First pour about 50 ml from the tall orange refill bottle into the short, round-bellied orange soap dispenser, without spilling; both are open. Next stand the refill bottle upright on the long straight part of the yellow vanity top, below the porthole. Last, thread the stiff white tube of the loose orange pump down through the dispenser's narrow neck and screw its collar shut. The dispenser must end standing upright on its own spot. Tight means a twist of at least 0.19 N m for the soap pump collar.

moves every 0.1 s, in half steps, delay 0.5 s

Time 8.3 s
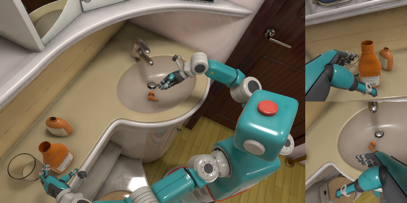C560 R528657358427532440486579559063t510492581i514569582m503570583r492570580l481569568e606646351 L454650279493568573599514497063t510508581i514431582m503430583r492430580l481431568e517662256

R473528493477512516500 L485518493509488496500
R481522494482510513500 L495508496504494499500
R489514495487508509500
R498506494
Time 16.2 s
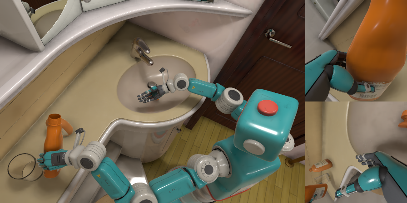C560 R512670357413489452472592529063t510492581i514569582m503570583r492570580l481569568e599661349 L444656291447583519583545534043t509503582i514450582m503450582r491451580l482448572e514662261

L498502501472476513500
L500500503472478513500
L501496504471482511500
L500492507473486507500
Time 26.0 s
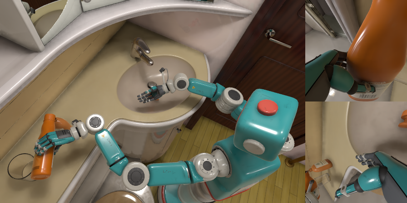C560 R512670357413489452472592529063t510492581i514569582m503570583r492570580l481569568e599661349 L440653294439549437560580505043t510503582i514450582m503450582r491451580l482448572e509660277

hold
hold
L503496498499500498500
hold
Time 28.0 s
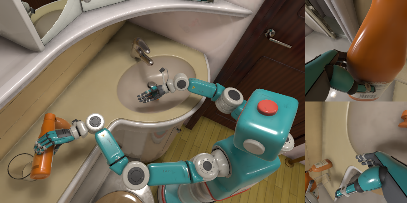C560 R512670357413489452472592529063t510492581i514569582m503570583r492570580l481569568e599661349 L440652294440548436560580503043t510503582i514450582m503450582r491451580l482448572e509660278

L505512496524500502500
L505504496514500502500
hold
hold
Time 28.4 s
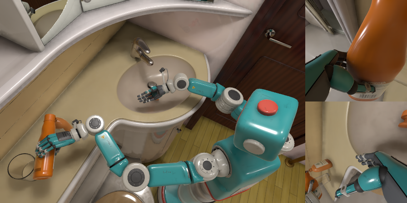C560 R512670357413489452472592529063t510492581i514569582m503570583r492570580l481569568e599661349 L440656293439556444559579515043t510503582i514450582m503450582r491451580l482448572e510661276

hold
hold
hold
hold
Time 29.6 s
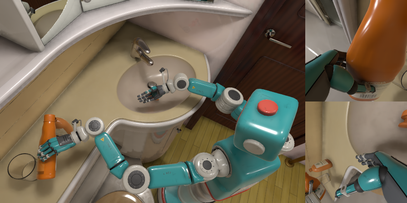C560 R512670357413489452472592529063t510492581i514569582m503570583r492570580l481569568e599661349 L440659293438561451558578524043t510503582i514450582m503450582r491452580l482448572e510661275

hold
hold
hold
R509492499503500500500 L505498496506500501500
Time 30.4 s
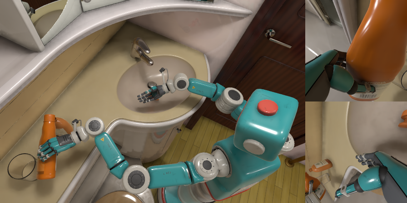C560 R512670357413489452472592529063t510492581i514569582m503570583r492570580l481569568e599661349 L440659293438561451558578524043t510503582i514450582m503450582r491452580l482448572e510661275

R522452514524502505500 L513490498536496506500
R521450515524502505500 L516486501537496507500
R521450515524502505500e504466499 L515484504537494507500
R521450515524502505500 L516482505537494507500
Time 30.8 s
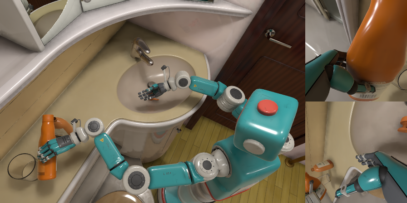C560 R514665358413492451471589536063t510492581i514569582m503570583r492570580l481569568e600658350 L440659292438566458557575534043t510503582i514450582m503450582r491451580l482448572e510660274

R521450515524502505500 L517480507537494507500
R521452515524500505500 L518482504537494507500
R522452514525500504500 L517486503536496509500
R522452514525502504500 L512494499536496509500
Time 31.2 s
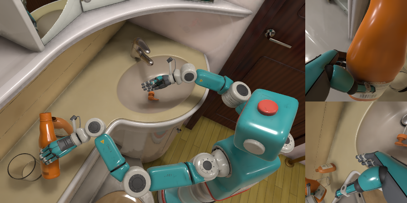C560 R517655362413497451469580551063t510492581i514569582m503570583r492570580l481569568e604651351 L442657293436572475552565555043t510503582i514450582m503450582r491452580l482448572e510660273

R521452515524502505500 L507502493537494507500
R521452515524502505500 L501514487537494507500
R519452513524500505500 L496522481537494507500
R519454513521500505500 L495526479537494507500
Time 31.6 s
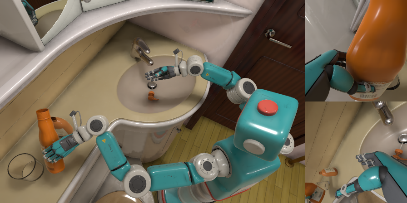C560 R520645366412502452467569564063t510492581i514569582m503570583r492570580l481569568e606646351 L445654295432573492546551573043t510503582i514450582m503450582r491451580l482448572e510659273

R519460509518502504500 L495526479537494507500
R516470505515502504500 L495526479537496507500e505510479
R512482503510500503500e493492490 L495526479535496507500e506514481
R510492500506500501500e493494493 L497528482529496506500
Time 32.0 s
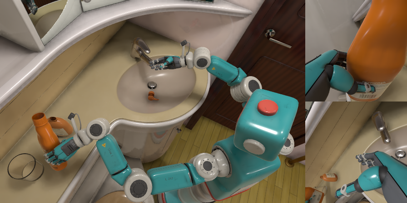C560 R523635370412508454465556575063t510492581i514569582m503570583r492570580l481569568e607641350 L444657293428569509541532586043t510503582i514450582m503450582r491451580l482448572e511660270

L498528487524496505500
L501530492514498502500
L504528495507500503500
L503526498
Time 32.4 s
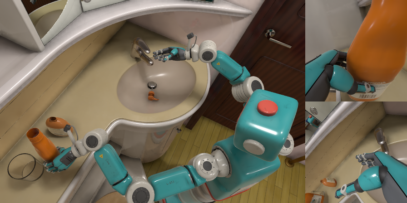C560 R525629372411511455464547581063t510492581i514569582m503570583r492570580l481569568e606639348 L442663289424561523537510593043t510503582i514450582m503450582r491451580l482448572e513662264

L503524498
L503516498
L504508499
L504502499
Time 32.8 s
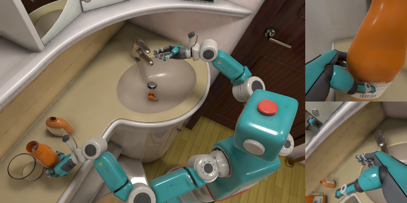C560 R526629373411511455465546581063t510492581i514569582m503570583r492570580l481569568e606638347 L441669288422556529535500594043t510503582i514450582m503450582r491451580l482448572e514663261

hold
R504500495
hold
hold
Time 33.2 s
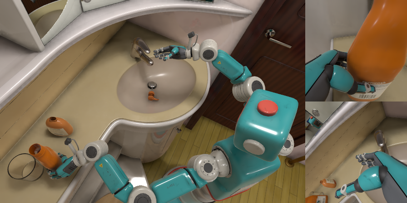C560 R526629373411511455465546581063t510492581i514569582m503570583r492570580l481569568e606638347 L441673288422556529535500594043t510503582i514450582m503450582r491451580l482448572e515664260

hold
hold
hold
hold
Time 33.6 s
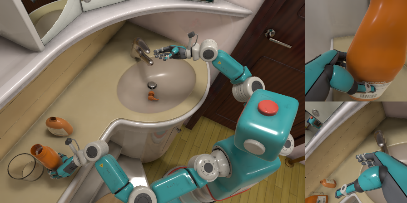C560 R525629373411511455465546581063t510492581i514569582m503570583r492570580l481569568e606638347 L442673288422556529535500594043t510503582i514450582m503450582r492452580l482448572e515664260

hold
hold
hold
hold
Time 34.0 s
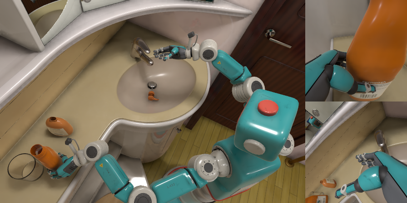C560 R525629373411511455465546581063t510492581i514569582m503570583r492570580l481569568e606638347 L442673288422556529535500594043t511503582i514450582m503450582r492452580l482448572e515664260

hold
hold
L503500498t500479499i500498501m500498501r500497500
Lt500495500i500499500m500499500r500499500
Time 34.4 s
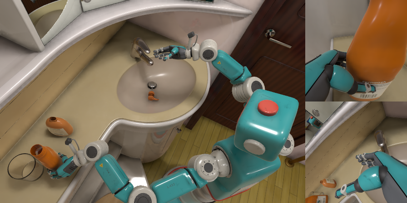C560 R525629373411511455465546581063t510492581i514569582m503570583r492570580l481569568e606638347 L442673288422556529535500594043t511503582i514450582m503450582r492452580l482448572e515664260

L503500500t499502500l500498500
L504500502t498506499i500501499m500500499r500500499l500496500
L510496497t498504499i500494500m500494500r500494500l500492499
L517492490t498502500i500482499m500482500r500483500l500486496
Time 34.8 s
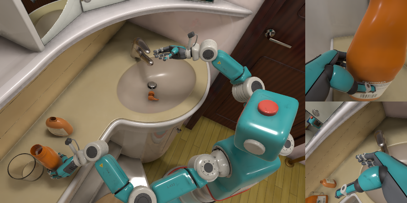C560 R525629373411511455465546581063t510492581i514569582m503570583r492570580l481569568e606638347 L442673288422556529535500594044t511503582i514449583m503449583r492451580l482448572e515664260

L529488482t499501500i500485499m500485500r500483501
L537486476t499500500l500493497
L544484473502500499500
L546484479503502498500
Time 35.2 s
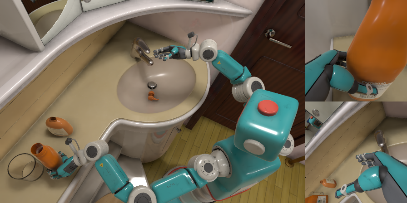C560 R525629373411511455465546581063t510492581i514569582m503570583r492570580l481569568e606638347 L442674288422556529535500594052t511507581i514446582m503445582r491447580l482443572e515664260

L546484499505508496500
L545486522508514494500
L544488550513520491500
L543490573517526490500
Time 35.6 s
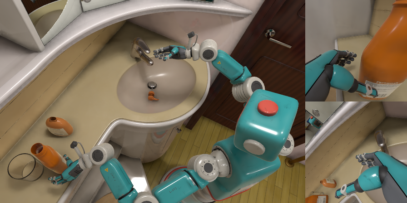C560 R525629373411511455465546581063t510492581i514569582m503570583r492570580l481569568e606638347 L449671284422556529535500594063t510508581i514431582m502431582r491430580l482432568e518665254

L541490587517530490500
L540490590518530487500
L541490587518530487500
L541492587518530487500
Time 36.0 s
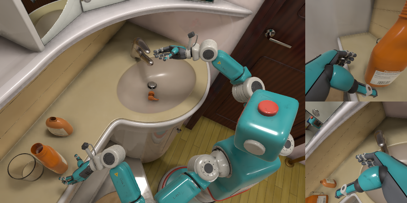C560 R526629373411511455465546581063t510492581i514569582m503570583r492570580l481569568e606638347 L458669288428557539543492590063t510508581i514431582m502430582r491430581l482431568e520666251

L542492588519530489500
L540492590519530489500
L540492590519530489500
L541492587518530487500
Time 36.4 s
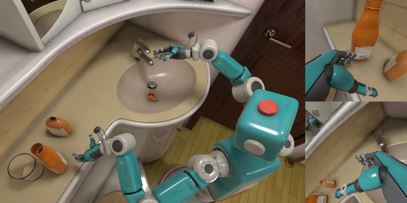C560 R525629373411511455465546581063t510492581i514569582m503570583r492570580l481569568e606638347 L466667307444556560560477577063t510508581i514431582m502430582r491430581l482432568e517665256

L541494584515530489500
R506500495 L543498580510530490500
L549506571499528496500
L553516560490524500500
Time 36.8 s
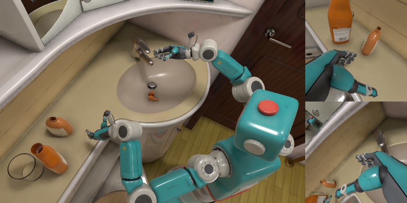C560 R525629373411511455465546581063t510492581i514569582m503570583r492570580l481569568e606638347 L474666326463551578572463559063t510508581i514431582m502430582r491430581l482432568e513662264

L555526549480522502500
L558532542472522506500
L561534540469522508500
L561534540468522511500e502488558
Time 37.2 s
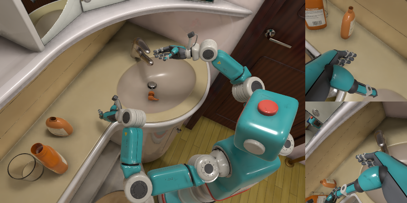C560 R525629373411511455465546581063t510492581i514569582m503570583r492570580l481569568e606638347 L483666344484548586579454540063t510508581i514431582m502430582r491430581l482432568e510660272

L561534540468522511500
L561532540469522508500
L561534540469522508500
L562536541469522508500
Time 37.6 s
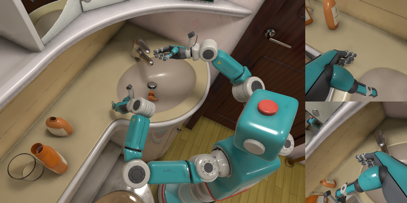C560 R525629373411511455465546581063t510492581i514569582m503570583r492570580l481569568e606638347 L495673353495562578587464535063t510508581i514431582m502430582r491430581l482432568e509659282

L562534541469520508500
L562534541469520508500
L559534541470522509500
L561536540470522509500e540498572
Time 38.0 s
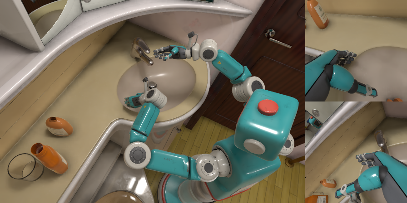C560 R525629373411511455465546581063t510492581i514569582m503570583r492570580l481569568e606638347 L508681362502579562594477527063t510508581i514431582m502430582r491430581l482432568e510657295

L561536540469522508500
L559534541469520508500
L545536539470520509500
L527538537471520508500
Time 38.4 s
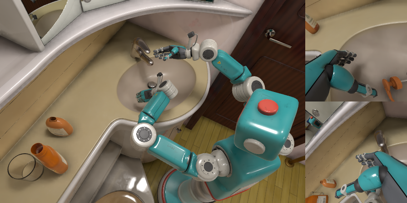C560 R525629373411511455465546581063t510492581i514569582m503570583r492570580l481569568e606638347 L520689371504591542598488516063t510508581i514431582m502430582r491430581l482432568e516657310

L498536531475518506500
L476534525477516506500
L467524516484512505500
L473516510490508503500
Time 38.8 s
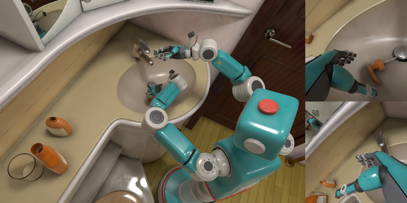C560 R526629373411511455465546581063t510492581i514569582m503570583r492570580l481569568e606638347 L531697379503598520600496503063t510508581i514431582m502430582r491430581l482432568e526657324

L484506502
hold
L502498496
hold
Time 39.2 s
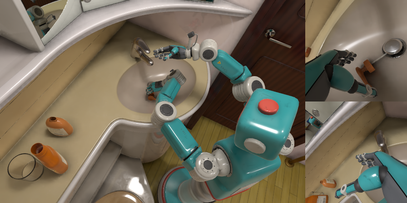C560 R525629373411511455465546581063t510492581i514569582m503570583r492570580l481569568e606638347 L528704384500600503600500492063t510508581i514431582m502430582r491430581l482432568e533661330

hold
hold
hold
hold
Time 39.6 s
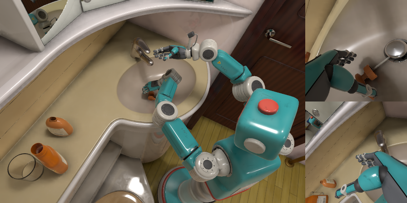C560 R525629373411511455465546581063t510492581i514569582m503570583r492570580l481569568e606638347 L525705385500600501600500490063t510508581i514431582m502430582r491430581l482432568e534662330

hold
hold
hold
hold
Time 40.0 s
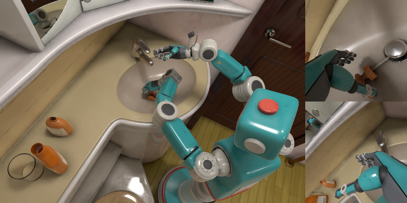C560 R525629373411511455465546581063t510492581i514569582m503570583r492570580l481569568e606638347 L525705385500600501600500490063t510508581i514431582m502430582r491430581l482432568e534662330

hold
hold
hold
hold
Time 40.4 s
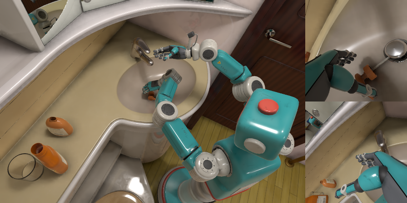C560 R525629373411511455465546581063t510492581i514569582m503570583r492570580l481569568e606638347 L525705385500600501600500491063t510508581i514431582m502430582r491430581l482432568e534662330

hold
hold
hold
hold
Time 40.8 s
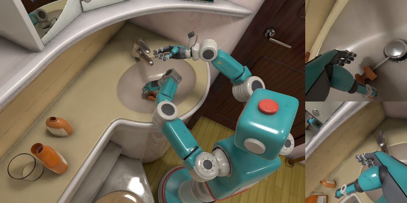C560 R525629373411511455465546581063t510492581i514569582m503570583r492570580l481569568e606638347 L525705385500600501600500491063t510508581i514431582m502430582r491430581l482432568e534662330

hold
hold
hold
hold
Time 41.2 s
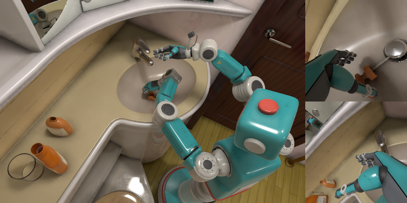C560 R525629373411511455465546581063t510492581i514569582m503570583r492570580l481569568e606638347 L525705385500600501600500491063t510508581i514431582m502430582r491430581l482432568e534662330

hold
hold
hold
hold
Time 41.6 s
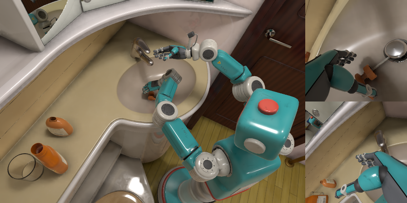C560 R525629373411511455465546581063t510492581i514569582m503570583r492570580l481569568e606638347 L525705385500600501600500491063t510508581i514431582m502430582r491430581l482432568e534662330

hold
hold
hold
hold
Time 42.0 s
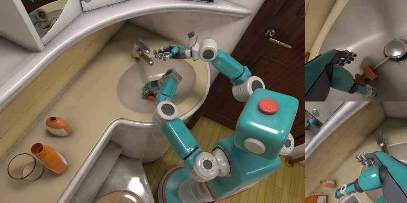C560 R525629373411511455465546581063t510492581i514569582m503570583r492570580l481569568e606638347 L525705385500600501600500491063t510508581i514431582m502430582r491430581l482432568e534662330

hold
hold
hold
hold
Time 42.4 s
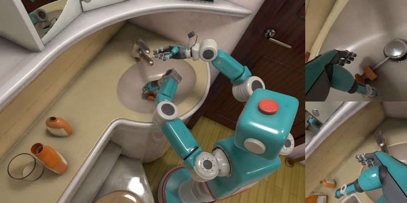C560 R525629373411511455465546581063t510492581i514569582m503570583r492570580l481569568e606638347 L525705385500600501600500491063t510508581i514431582m502430582r491430581l482432568e534662330

L504500495498500501500t500493501i499506501m500507500r500506500l500504502
L503502493496500501500t500491501i499509501m500511500r500511500l500509504
L503508490494498502500t500492501i500508501m500506500
L503512490494498502500t500494500i500506500m500505500r500504500l500502501
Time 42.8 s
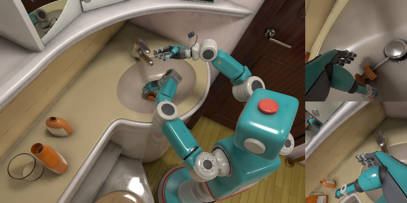C560 R525629373411511455465546581063t510492581i514569582m503570583r492570580l481569568e606638347 L525705385500600501600500491063t510508581i514431582m502430582r491430581l482432568e534662330

L504516492496500501500t501485500i500508500m500504500r500502500l500501501
L504518492497500500500t500498500i500501500m500501500
L503518493497500500500i500499500m500501500
L502518496
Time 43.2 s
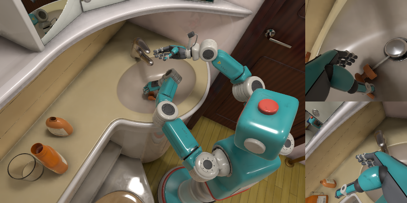C560 R525629373411511455465546581063t510492581i514569582m503570583r492570580l481569568e606638347 L525706385499600498600500491051t510500582i514439583m503439582r491440581l482439571e534662331

L502518496
L504516495
L504510495
L502506496
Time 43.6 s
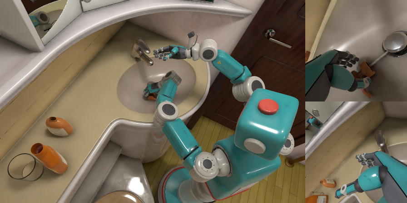C560 R525629373411511455465546581063t510492581i514569582m503570583r492570580l481569568e606638347 L526710384499600496600500491042t510494582i514442583m503441582r491441581l482440572e535664331

hold
hold
L504498495
hold
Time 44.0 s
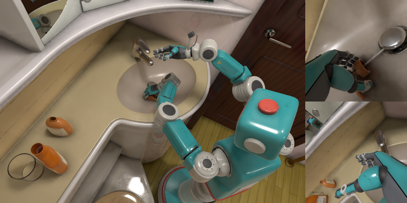C560 R525629373411511455465546581063t510492581i514569582m503570583r492570580l481569568e606638347 L526713384499600495600500491045t510496582i514442583m503442582r491441581l482441572e536666331

hold
hold
hold
L501498494
